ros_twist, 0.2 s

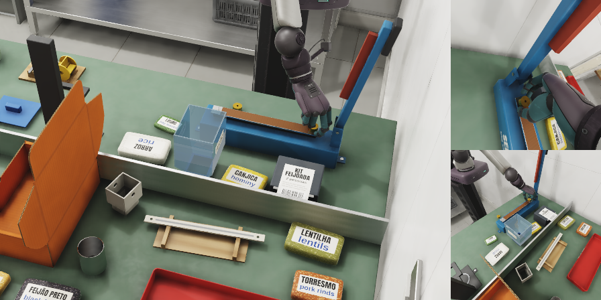R 622 28 922, 0 2 -100, 83 56 1, 29, tips 15 25 125, 24 69 126, 6 69 125, -10 41 60, -22 41 54. Base. Camera 1843 -240 2055, -70 2 -71, -1 100 4

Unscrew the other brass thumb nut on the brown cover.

twist: {linear: {x: 0.002, y: 0.000, z: 0.003}, angular: {x: 0.02, y: 0.02, z: -1.41}}
gripper: {position: 0.029}
thumb: {thumb_x: 0.000, thumb_y: 0.000, thumb_z: 0.000}
index: {index_x: 0.000, index_y: 0.000, index_z: 0.000}
middle: {middle_x: 0.000, middle_y: 0.000, middle_z: 0.000}
ring: {ring_x: 0.000, ring_y: 0.001, ring_z: 0.006}
little: {little_x: 0.007, little_y: -0.010, little_z: 0.011}
cmd_vel: {linear: {x: 0.000, y: 0.000}, angular: {z: 0.00}}
